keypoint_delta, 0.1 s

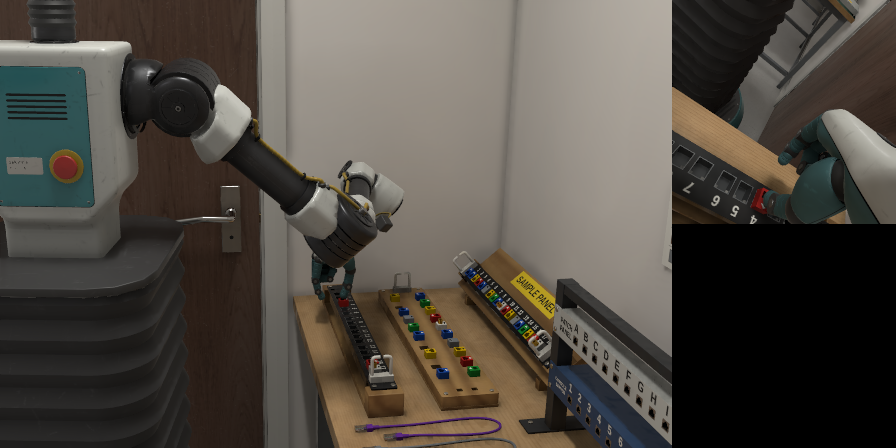R -3 603 1559, 0 100 0, -99 0 -16, 18, tips 14 23 125, 15 68 126, 6 44 74, -10 40 66, -21 39 60. Base. Camera 677, 0 28 96, 100 -1 0

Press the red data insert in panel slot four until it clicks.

R510488506504501492494501506t499497500i500500500m500500500r500500499l500500500 B500500500
